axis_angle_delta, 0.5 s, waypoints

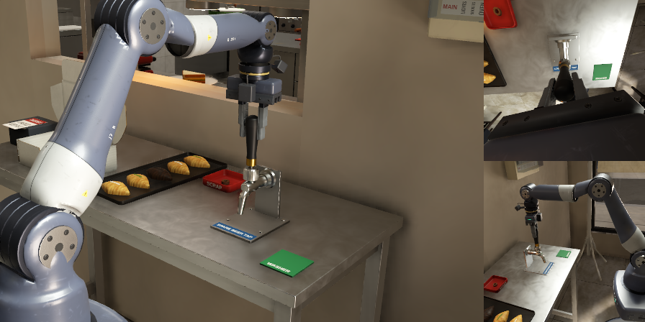R 594 -102 226, 0 0 -100, 1 -100 0, 31. Base. Camera -499 -627 576, 84 42 -33, 46 -89 3

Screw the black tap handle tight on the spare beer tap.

position: 0.1 0.0 0.1; rotation: 0.00 0.00 1.00 12.6; gripper: 4.2
base: 0.0 0.0 0.0
